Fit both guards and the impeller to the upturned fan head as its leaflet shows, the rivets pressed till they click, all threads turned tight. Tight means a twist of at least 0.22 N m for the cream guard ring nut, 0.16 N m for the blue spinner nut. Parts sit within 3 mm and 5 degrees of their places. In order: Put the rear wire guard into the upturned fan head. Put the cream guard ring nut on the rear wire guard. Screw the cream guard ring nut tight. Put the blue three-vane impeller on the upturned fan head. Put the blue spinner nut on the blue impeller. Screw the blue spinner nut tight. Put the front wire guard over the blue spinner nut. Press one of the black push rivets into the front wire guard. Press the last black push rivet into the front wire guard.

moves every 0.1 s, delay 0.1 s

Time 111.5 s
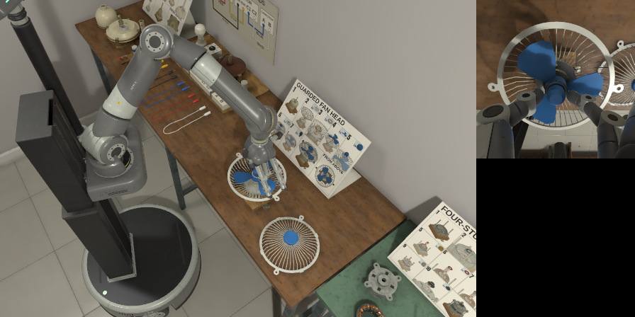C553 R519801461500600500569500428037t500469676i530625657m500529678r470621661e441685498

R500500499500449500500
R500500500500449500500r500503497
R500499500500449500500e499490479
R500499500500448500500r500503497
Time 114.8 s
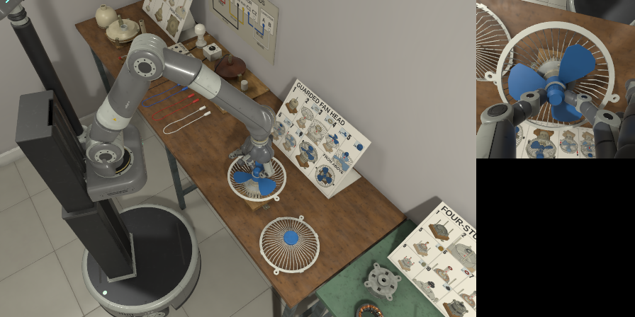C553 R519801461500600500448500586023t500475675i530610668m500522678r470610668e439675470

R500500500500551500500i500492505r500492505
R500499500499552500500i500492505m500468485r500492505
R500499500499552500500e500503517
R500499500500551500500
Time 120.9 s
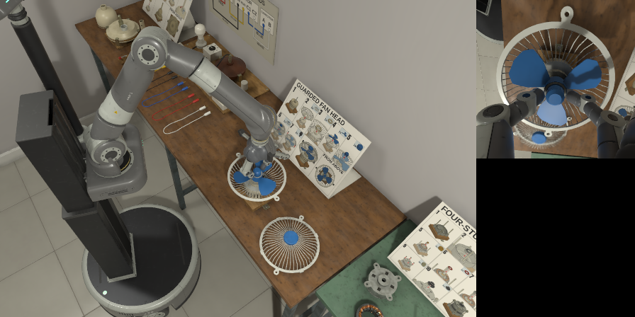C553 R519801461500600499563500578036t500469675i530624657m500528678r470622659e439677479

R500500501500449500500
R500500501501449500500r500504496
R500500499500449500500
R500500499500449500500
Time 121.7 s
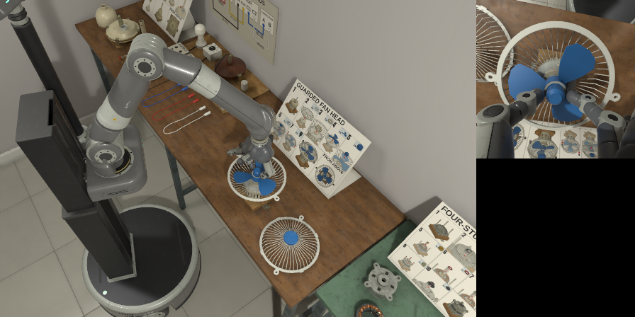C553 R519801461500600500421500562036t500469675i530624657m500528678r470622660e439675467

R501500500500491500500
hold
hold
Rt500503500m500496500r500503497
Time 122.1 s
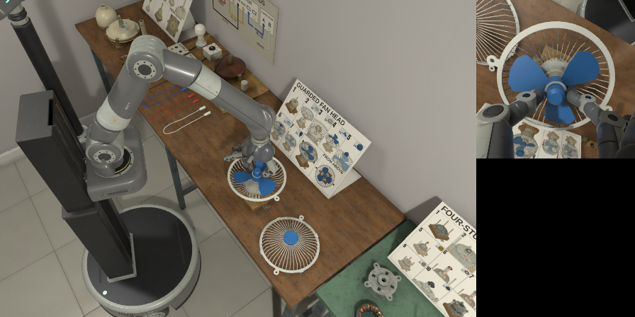C553 R519801461500600499417500555036t500469675i530624657m500528678r470622660e439675466

Rm500495500
Rt500504500
Rt500504501m500495500
Rm500501500
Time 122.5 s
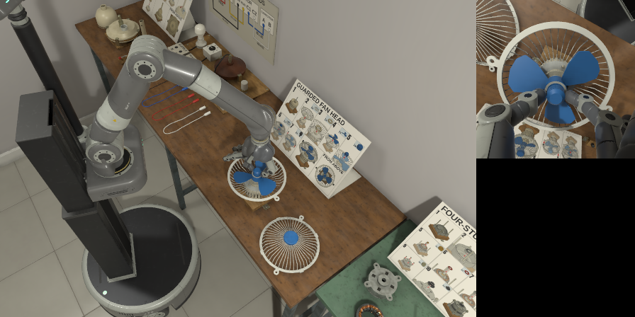C553 R519801461500600500417500555028t500473675i530624657m500525678r470621660e439675466

Rt500504501m500501500
R500500500t500508497i500497502m500485495r500502498
Rt500517493i500493506m500471488r500499501
R499500500500503500500t500523489i500492506m500462482r500495504
R500499500500522500500t500522490i500492506m500465483r500493505
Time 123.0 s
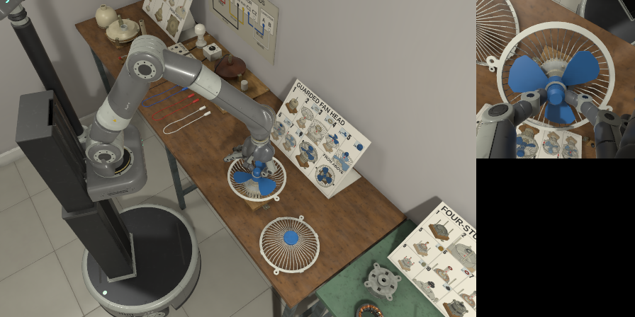C553 R519801461500600500418500557023t500476675i530619662m500523677r470618663e439675466

R500499500500542500500i500492506m500465484r500492506
R500499500500550500500i500492505r500492505e500501515
R500499500500552499500i500492505r500492505
R500499500500552499500t500522491i500492505r500493504
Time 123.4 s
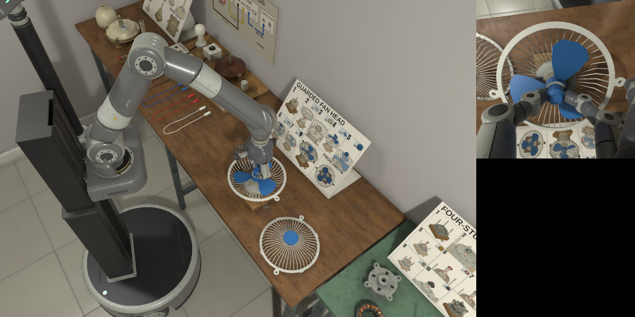C553 R519801461500600500476500597023t500476675i530609668m500522677r470608670e439676472

R500499500500552500500i500492504r500492504
R500499500500551500500i500492504r500493504
R500499500499551500500i500493504r500493503e500504519
R500499500499551500500r500494503
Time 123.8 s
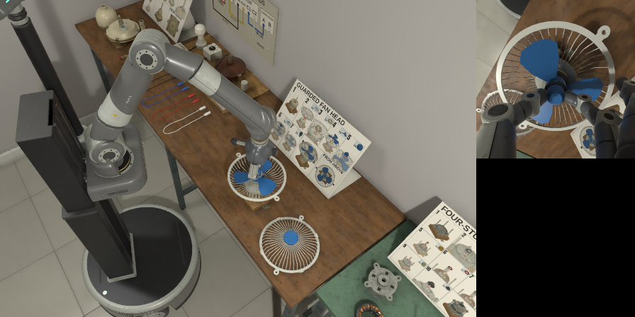C553 R519801460500600500553500585023t500476675i530599673m500522677r470599674e439677478

R500499501500552500500i500495503
R500499500500552500500
R500499500500551500500t500521491m500467485r500498500e501508521
R500499501500551500500
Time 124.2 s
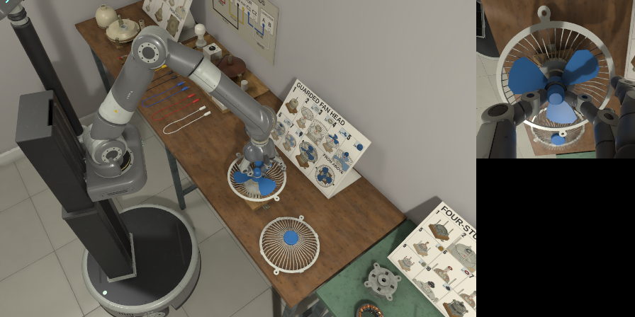C553 R519801460500600500598500521023t500476675i530595676m500522677r470595676e440680486

R500499501500552500500
R500499500500552500500t500522491
R500499500500551500500e502513525
R500499500500551500500
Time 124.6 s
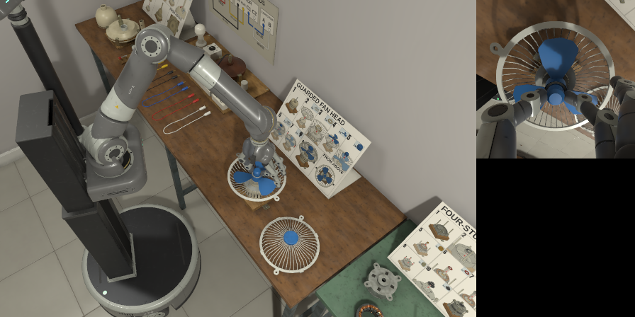C553 R519801461500600500583500445023t500476675i530595676m500522677r470594676e440684496

R500499500500552500500
R500499500500552500500
R501499500500551501500e504522527
R501499500500551501500
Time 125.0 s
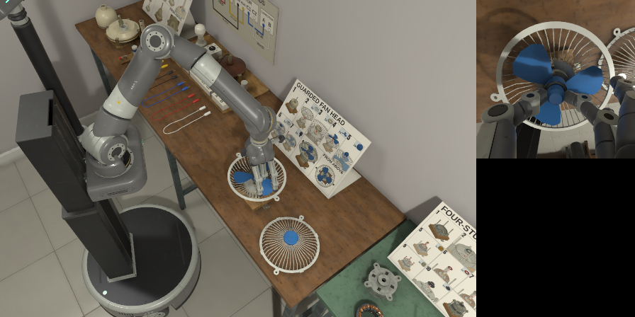C553 R519801461500600500518500402023t500476675i530595676m500522677r470594676e442692508

R501499500500552500500
R500499500500552500500
R500499500500551500500
R501499500500551500500e506531522
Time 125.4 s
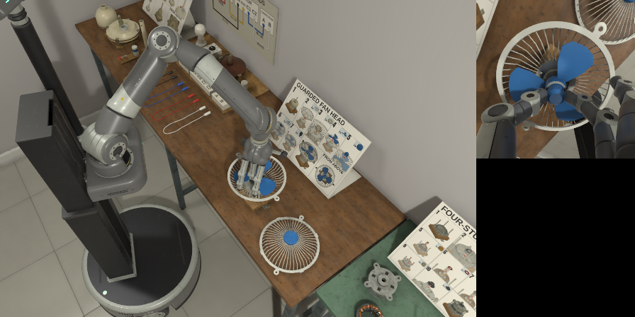C553 R519801461500600500442500418023t500476675i530595676m500522678r470594676e444704518

R500499500500552500500
R500499500500552500500
R500499499500551500500
R500499499500551500500t500520492
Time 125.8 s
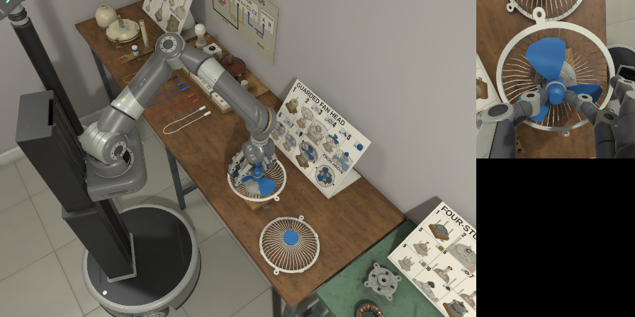C553 R519801461500600500401500485023t500476675i530595676m500522678r470594676e446718527

R500499499500552500500
R500499499500552500500
R500499499500548500500m500468486e507533507
R500499500500529500500
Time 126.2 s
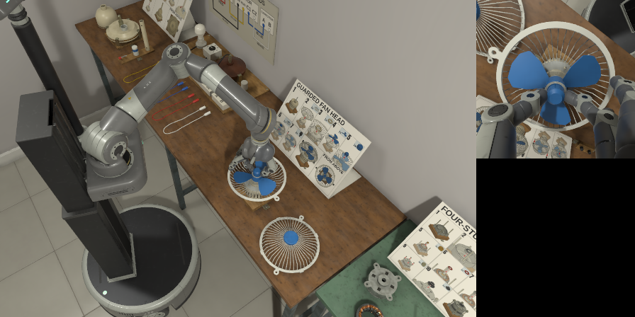C553 R519801461500600499419500559023t500476675i530595676m500522678r470594676e449733531

R500499500500509500500
hold
hold
hold
Rt500515494m500475490
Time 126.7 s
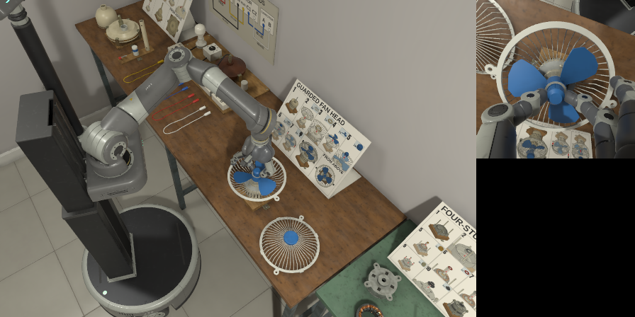C553 R519801461500600500424500565024t500476675i530595676m500523678r470594676e450735531

Rt500505498m500491497
Rt500499500m500501500
R500498500500497499500t500498500m500502500
R500499500500478500500t500497500m500503500
R499500500500458500500t500496500m500503500
R500500499500450500500i500504498m500503500r500504498
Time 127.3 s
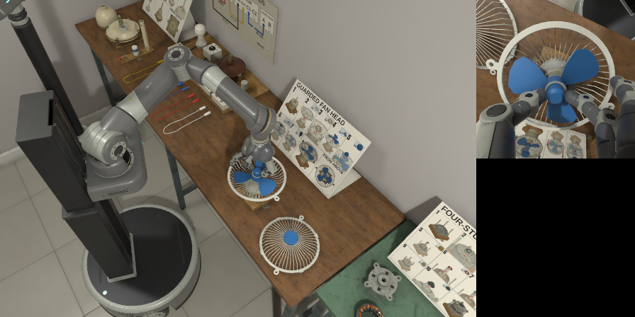C553 R519801461500600500411500546030t500472676i530595676m500526678r470594676e448728530

R500499500500449500500i500515492r500513493
R500499500500449500500t500498500i500520489r500522488
R499500500500448500500i500519488m500501500e494470487
R499500500500448500500i500514489r500512492
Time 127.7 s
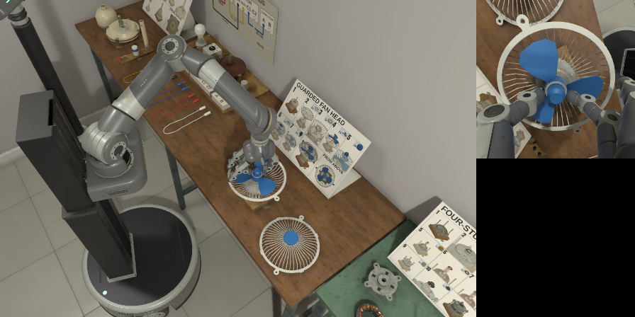C553 R519801461500600500405500468035t500470676i530611668m500528678r470611667e446713524

R500500500500449500500i500510492r500510492
R500499500500449500500
R500499500500449500500i500503497
R500499500500449500500i500501499r500503498
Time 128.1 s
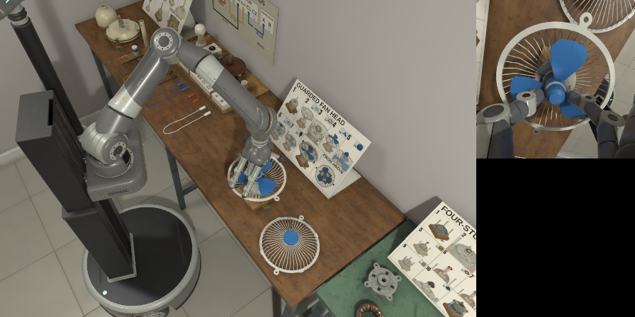C553 R519801461500600500457500410037t500469676i530624658m500529678r470623658e443699515

R500499500500449500500e495476478
R500499500500449500500
R499500500500449500500i500504497
R499500500500449500500
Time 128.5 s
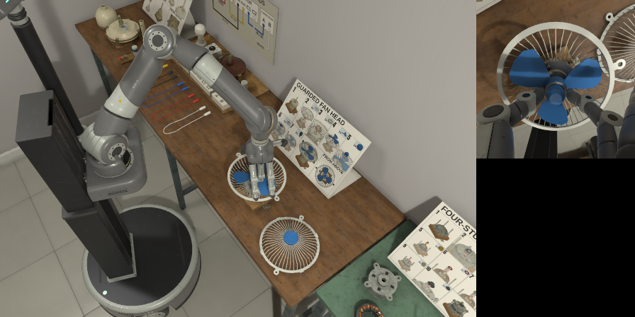C553 R519801461500600500535500406037t500469676i530622659m500529678r470625657e441689504

R500499499500448500500i500501498e497484477
R500499499500448500500
R500500500500449500500
R500500500500450500500i500501500
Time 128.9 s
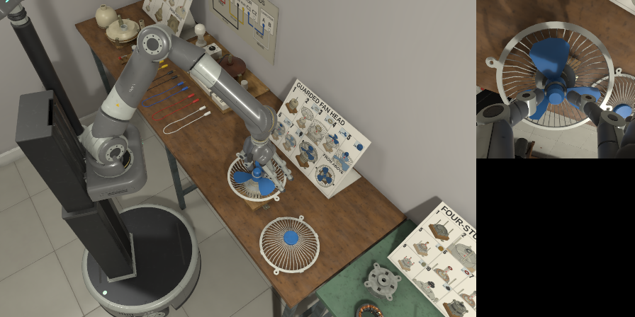C553 R519801461500600500592500461037t500469676i530624657m500529678r470625657e440682493

R500500500500449500500i500500501e498491479
R500500500500449500500i500500501
R500499500500449500500
R500499500500449501500
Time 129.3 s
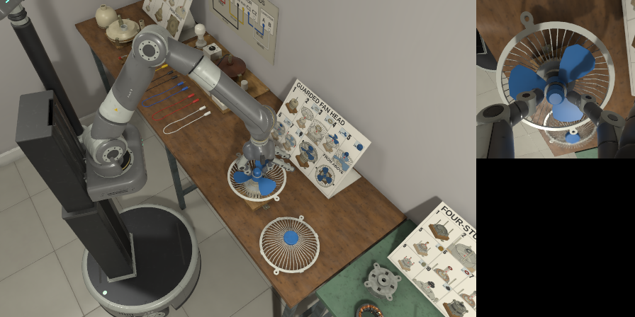C553 R519801461500600499592500538037t500469676i530625657m500529678r470625657e439678483

R500500500500448501500i500501499e501496485
R500500500500448500500
R500500500501449500500
R500500499501449500500
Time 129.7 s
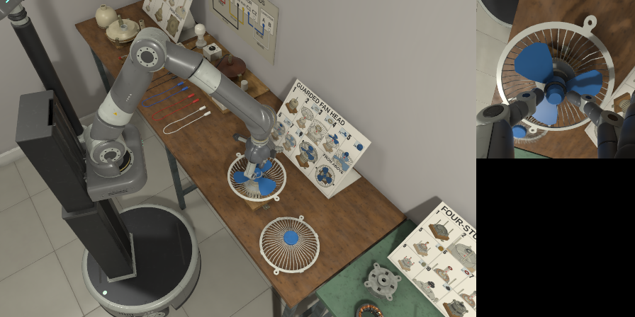C553 R519801461500600500536500593037t500469676i530623658m500529678r470625657e439676476

R500500499500449500500
R500500501500449500500e499498489
R500499501500449500500
R500500500500449500500
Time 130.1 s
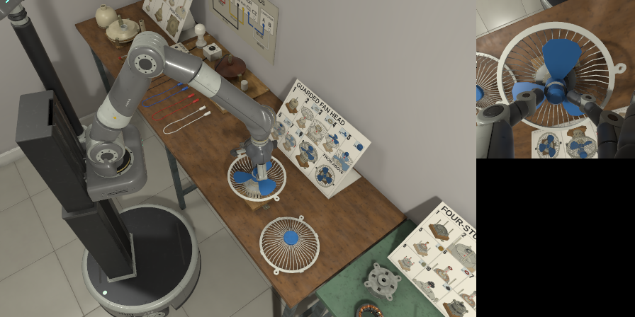C553 R519801461500600500459500591037t500469676i530623658m500529678r470625657e439675469

R500500499500452500500
R500500500500471500500
R500500500500491500500
hold
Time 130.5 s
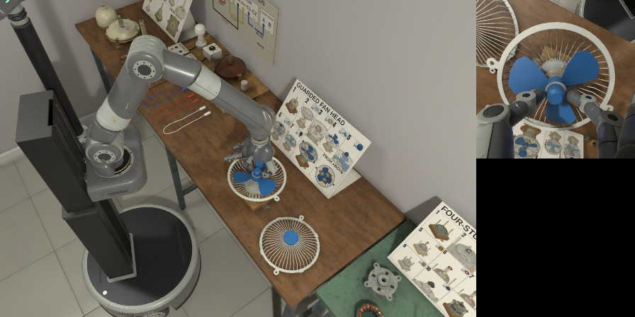C553 R519801461500600500416500555037t500469676i530623658m500529678r470625657e439675466

R500500500
Rt500504500m500496500
Rt500505500m500495500
Rm500495500
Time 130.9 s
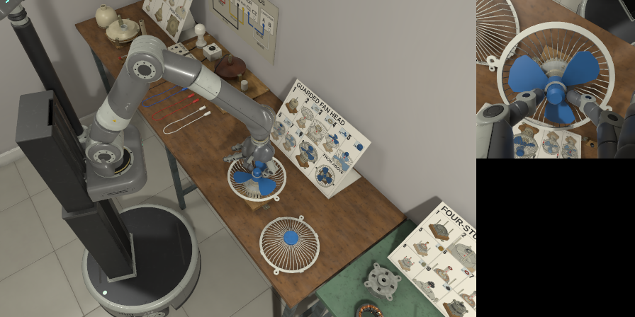C553 R519801461500600500417500555033t500470676i530623658m500527678r470625657e439675466

Rt500505500m500495500
Rt500505500m500499500
Rt500504499i500501499m500493498
Rt500512495i500498502m500479491r500496503
Rt500521491i500494505m500466484r500493506
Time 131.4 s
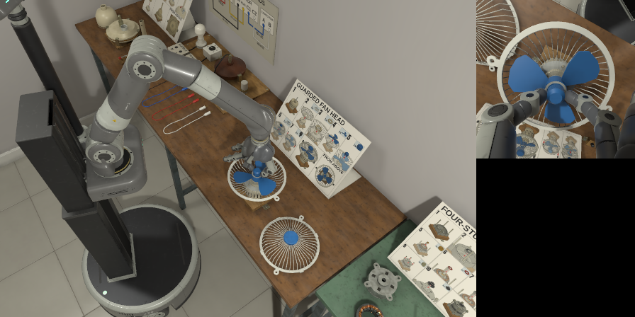C553 R519801461500600500417500555026t500475676i530623659m500524678r470625657e439675466

R500500500500504500500t500522491i500491507m500465484r500493506
R500499500500522500500t500523491i500491507m500464483r500492506
R500499500500542500500t500523490i500494504m500463482r500492506
R500499500500550500500i500498502r500492506e500502516
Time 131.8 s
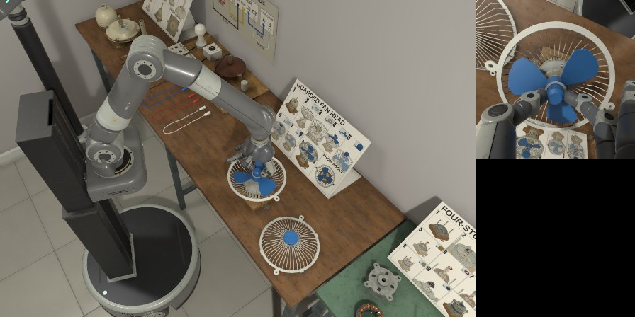C553 R519801461500600500432500573023t500476675i530610669m500522677r470615665e439675468

R500499500500551500500m500464483r500492505
R500499500500552500500i500501499r500492505
R500499500500552500500i500499501r500493504
R500499500500551500500t500522491i500496502r500493504
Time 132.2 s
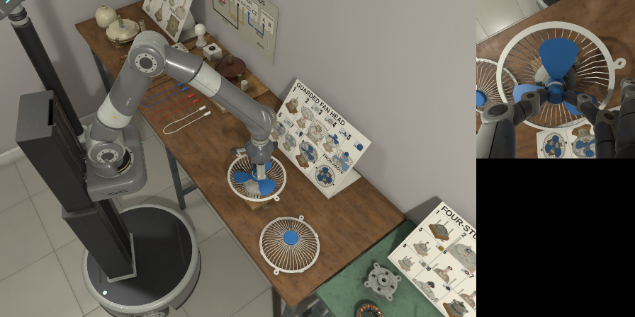C553 R519801461500600500505500600023t500476675i530608670m500522677r470606671e439676475

R500499500500551500500e500503517
R500499500500552500500
R500499500500551500500i500496502m500465484r500497501
R500499500500551500500i500495503
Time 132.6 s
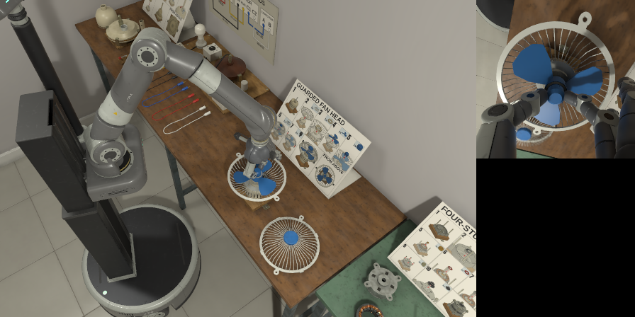C553 R519801461500600500575500566023t500476675i530604672m500522677r470600674e440678482

R500499500499551500500r500497501e500507521
R500499500499551500500i500497501m500466484r500497501
R500499500500551500500
R500499500500552499500e501510523
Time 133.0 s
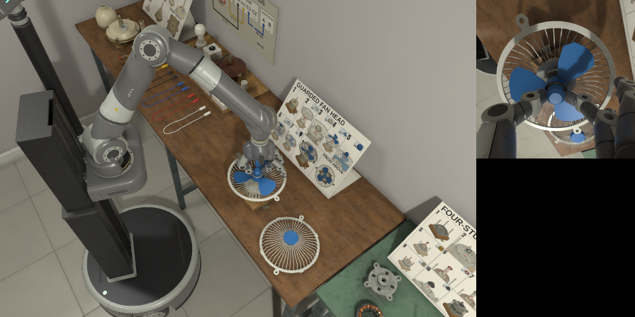C553 R519801461500600500600500492023t500476675i530598675m500522678r470596676e440681490

R500499500500551500500t500521492i500497501m500467485
R500499501500551500500
R500499500500552500500e502517526
R500499500500551500500
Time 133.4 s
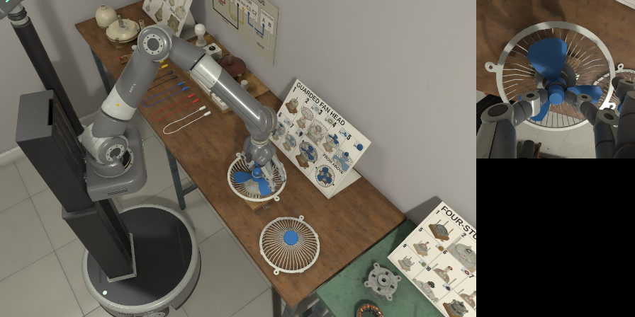C553 R519801461500600500564500423023t500476675i530596676m500522678r470595676e441688502

R500499500499551500500
R500499500500551500500t500520492i500499501m500468486
R500499500500551500500m500469486e504525526
R501499500500552500500
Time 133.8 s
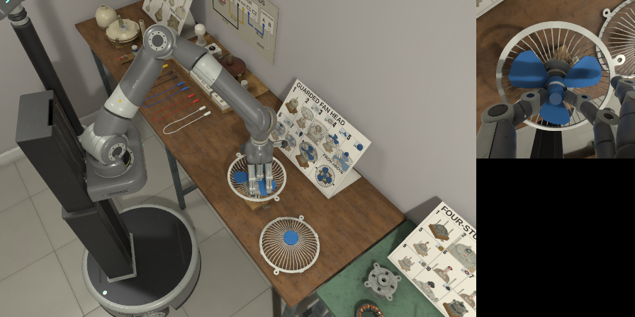C553 R519801461500600500490500401023t500476675i530595676m500522678r470595676e443697513

R501499500499552500500i500499500
R500499500500551500500
R500499500500551500500
R500499500500551500500
